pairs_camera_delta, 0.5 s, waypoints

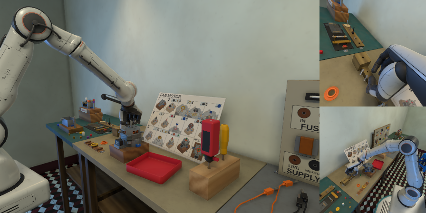R -200 135 1071, -18 94 28, 16 -25 96, 2, tips 24 50 155, 26 85 157, 9 61 105, -14 58 94, -30 56 85. Base. Camera 366, -1 -99 -17

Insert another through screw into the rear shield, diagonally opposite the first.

position x=-9 y=+9 z=+4 rotation rx=+0.4 ry=+0.3 rz=-0.2 thumb thumb_x=+0 thumb_y=+1 thumb_z=+0 index index_x=+0 index_y=+0 index_z=+0 middle middle_x=+0 middle_y=+0 middle_z=+0 ring ring_x=+0 ring_y=+0 ring_z=-1 little little_x=+0 little_y=+0 little_z=+0 | base forward=+0 left=+0 turn_left=+0.0
